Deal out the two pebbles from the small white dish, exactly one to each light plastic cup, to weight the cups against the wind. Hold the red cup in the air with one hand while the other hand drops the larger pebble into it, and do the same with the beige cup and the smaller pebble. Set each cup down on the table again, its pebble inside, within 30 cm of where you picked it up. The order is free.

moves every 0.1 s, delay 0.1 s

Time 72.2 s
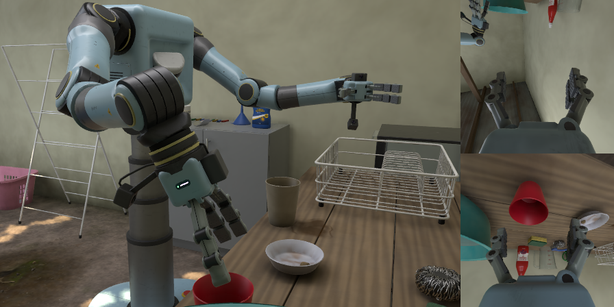C512 R502558369543590495511500599104e434511436 L586511475492500400600500492104e523517576

R511489552501499497500
R512493554501498498500
R512494555501498498500
R511495554501498497500
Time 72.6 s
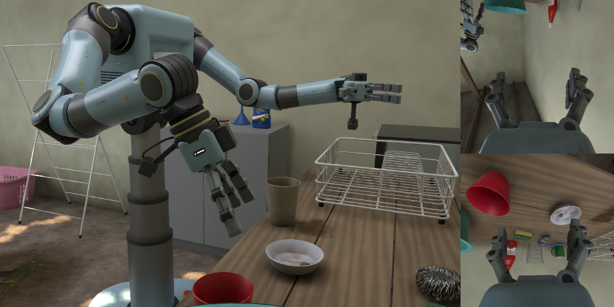C512 R507554390546589495510501599103e420521440 L585511475492500400600500492104e523517576

R511495554501499497500
R512495553501499497500
R512495553
R512495553501498498500
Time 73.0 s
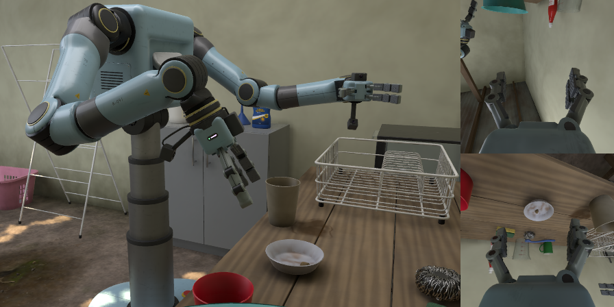C512 R511551412549587495509501600104e415527445 L585511475492500400600500492104e523517576

R512494553501498497500
R512494553501499497500
R512494553501499497500
R512494553
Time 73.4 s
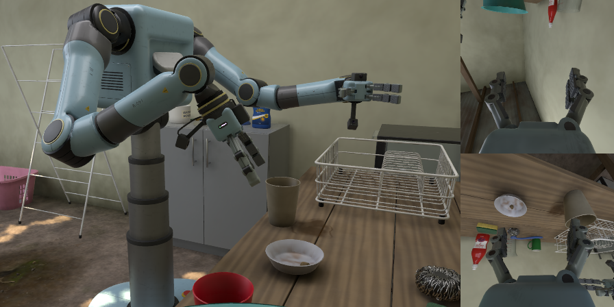C512 R516550432552585496508500600104e417536453 L585511475493500400600500493104e523517576

R513495550500499498500
R515496546500499498500
R516499537500499498500
R517501526
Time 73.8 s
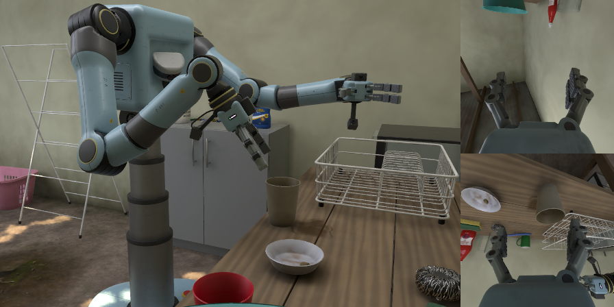C512 R521548453555584496507500600103e428547471 L585511475493500400600500493104e523517576

R517503514
R515504506
R511503501
hold
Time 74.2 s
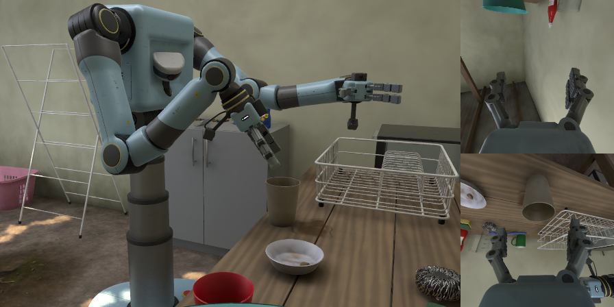C512 R529549460555583497506500600104e438551483 L586511475493500400600500493104e523517576

hold
hold
hold
R506511501
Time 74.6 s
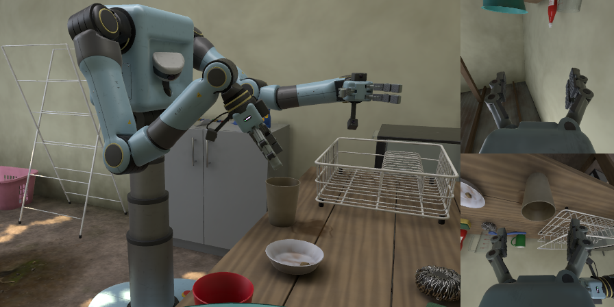C512 R530549460555583497506500600103e439550484 L585511475493500400600500493104e523517576

R512522501
R512525502
R508521501500500499500
R505516500
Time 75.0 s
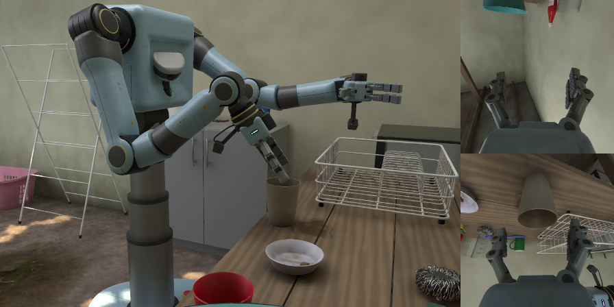C512 R534558461555583497506500600104e439552488 L586511475493500400600500493104e523517576

R503513500
R502510501
R501507500
R500505500
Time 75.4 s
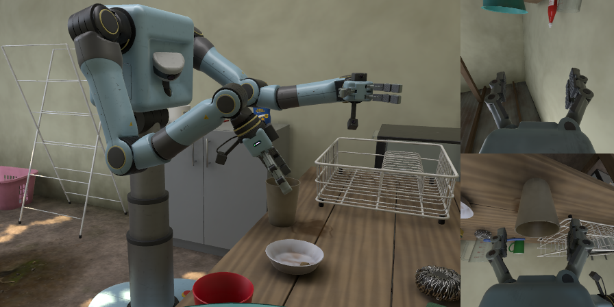C512 R535563461556583497506500600104e438552490 L586511475493500400600500493104e523517576

R500504500
hold
hold
hold
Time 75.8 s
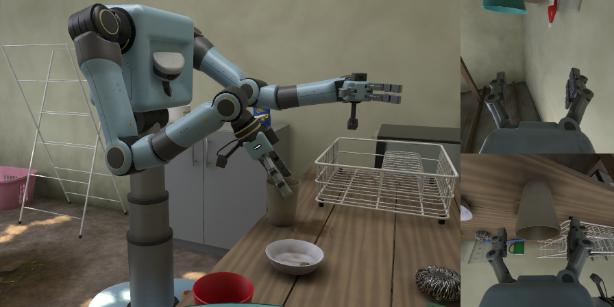C512 R535564460556583497506500600104e438553490 L585511475493500400600500493104e523517576

R500499500500500500470
hold
hold
hold
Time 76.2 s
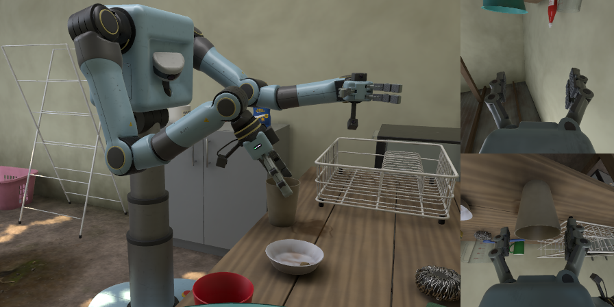C512 R535564460556583497506500600090e438553490 L585511475493500400600500493104e523517576

hold
hold
R500497500
R500491500
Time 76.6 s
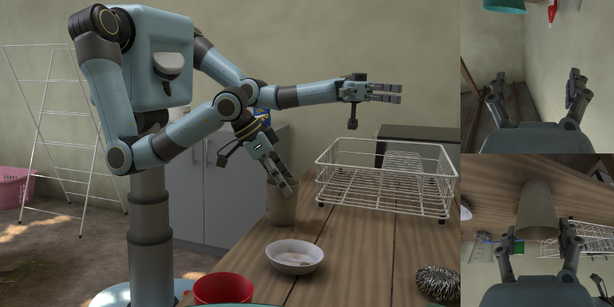C512 R535564460556583497506500600076e438553490 L585511475493500400600500493104e523517576

R499484500
R499480501
R501473501
R503464500
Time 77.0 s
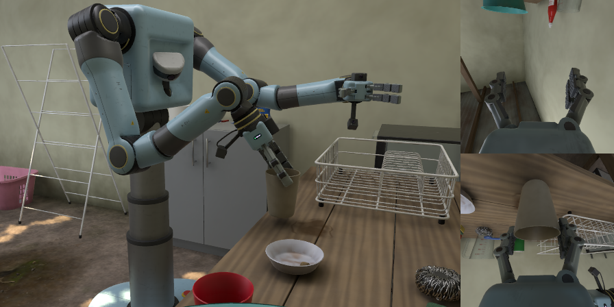C512 R535558461556583497506500600076e440552489 L585511475493500400600500493104e523517576

R508456499
R516453497
R525454496
R532459495
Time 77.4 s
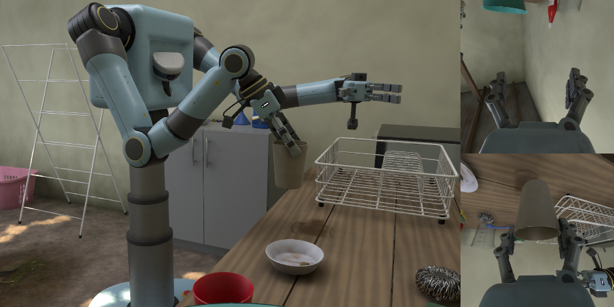C512 R540539460556583497506500600075e451546485 L585511475493500400600500493104e523517576

R538463494
R541466493
R542467493500501499500
R542467493
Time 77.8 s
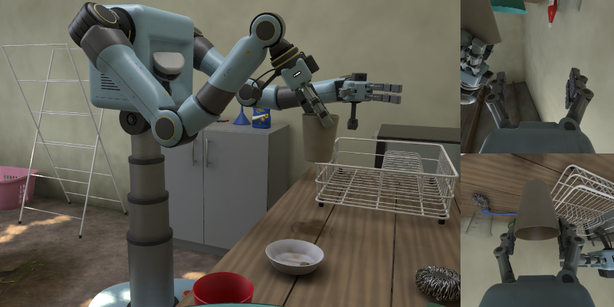C512 R557524457555583497506499600075e470532483 L586511475493500400600500493104e523517576

R543467493499501499500
R543468494
R541470502
R538472515
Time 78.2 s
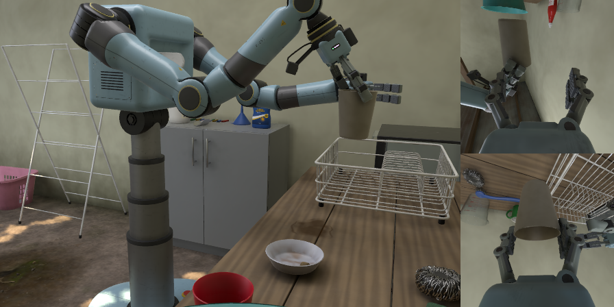C512 R575511454555583497507500600075e484514482 L586511475493500400600500493104e523517576

R531478526500501499500
R520486532
R510494531
R504498526
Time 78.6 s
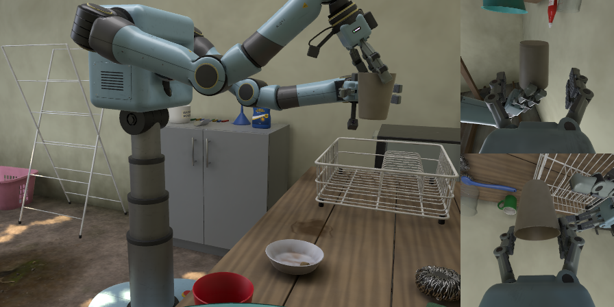C512 R586503465555583496508500600075e492501488 L586511475493500400600500493104e523517576

R502500521
R501500517
R501500515
R500499513
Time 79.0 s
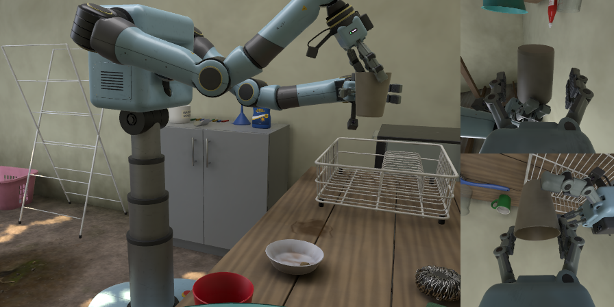C512 R587503474556583496508500600075e494502495 L586511475493500400600500493104e523517576

R500499511
hold
hold
hold
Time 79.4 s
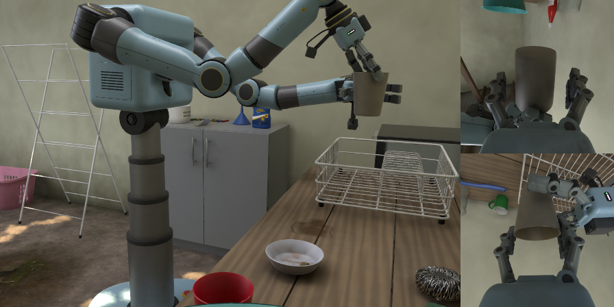C512 R587503477556583496508500600075e494503498 L586511475493500400600500493104e523517576

L497498497500500500466
L495497495
hold
L498499499
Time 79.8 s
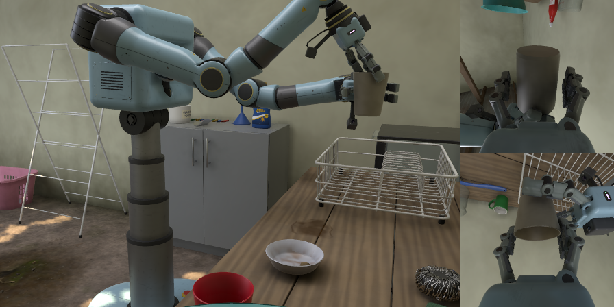C512 R587503477556583496508499600075e494503497 L584510474493500400600500493086e523517575

hold
hold
hold
R500500500500500499516
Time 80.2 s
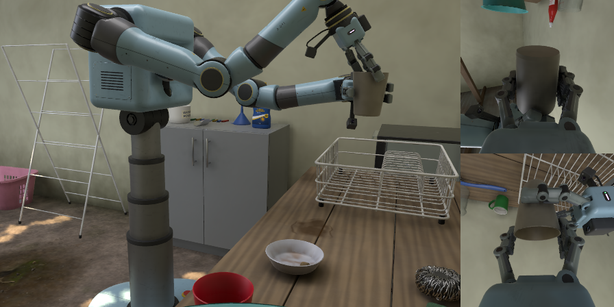C512 R587503477555583496508499600075e494503497 L584510474493500400600500493071e522517575

hold
hold
hold
R499499500
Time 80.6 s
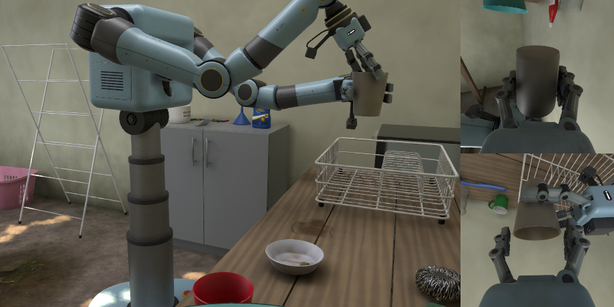C512 R587503477556583496507499600094e494503497 L584510473493500400600500493071e522517575

R499496500
R500492501499499501500
R500489501
R499486500
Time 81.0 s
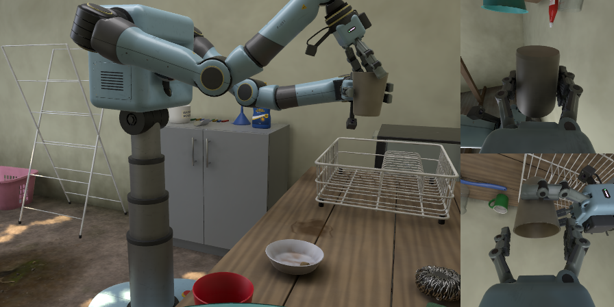C512 R587501477555583496507500600094e494502497 L584510473493500400600500493071e522517575

R497482498499498500500
R495478495498496499500
R488480486494494497500
R480484476491492493500
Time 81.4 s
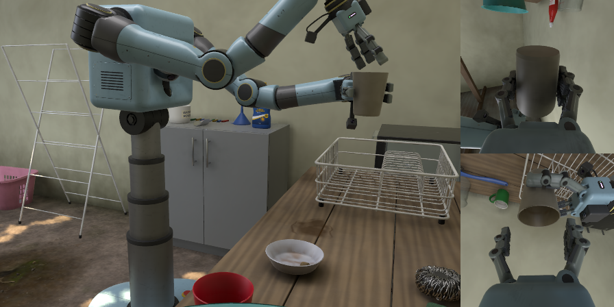C512 R586493475556582496503503600094e496498496 L584510474493500400600500493071e522517575

R474491469489491491500
R471498466488491490500
R470504465487490491500
R469509464487489493500
